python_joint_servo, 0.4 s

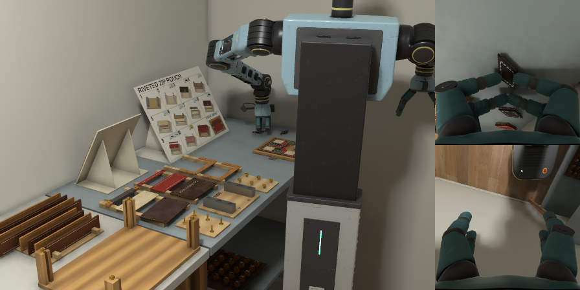R joints 29 86 -41 143 78 -86 -35, 305 -275 195, 0 0 -100, 0 100 0, 112, tips 19 -66 131, 19 66 131, -19 66 131, -19 -66 131. L joints 61 49 -92 74 -98 59 34, 495 297 1, 1 -9 -100, 99 12 0, 14, tips 19 15 108, 19 -15 108, -19 -5 108, -19 7 108. Torso joints 840. Base. Camera -1571 -73 739, 90 25 -35, 27 -96 0
right.servo_j([0.509, 1.497, -0.722, 2.488, 1.363, -1.494, -0.603])
right.gripper.move(0.112)
right.move_thumb(0.019, -0.066, 0.131)
right.move_index(0.019, 0.066, 0.131)
right.move_middle(-0.019, 0.066, 0.131)
right.move_ring(-0.019, -0.066, 0.131)
left.servo_j([1.061, 0.851, -1.603, 1.298, -1.714, 1.031, 0.591])
left.gripper.move(0.014)
left.move_thumb(0.019, 0.015, 0.108)
left.move_index(0.019, -0.015, 0.108)
left.move_middle(-0.019, -0.005, 0.108)
left.move_ring(-0.019, 0.007, 0.108)
torso.move(0.840)
base.move(0.000, 0.000, 0.000)

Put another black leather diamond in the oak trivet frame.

right.servo_j([0.509, 1.499, -0.722, 2.489, 1.364, -1.493, -0.603])
left.servo_j([1.091, 0.947, -1.616, 1.604, -1.826, 1.078, 0.929])
left.gripper.move(0.000)
left.move_thumb(0.019, 0.011, 0.106)
left.move_index(0.019, -0.009, 0.105)
left.move_middle(-0.019, 0.001, 0.104)
left.move_ring(-0.019, 0.001, 0.104)
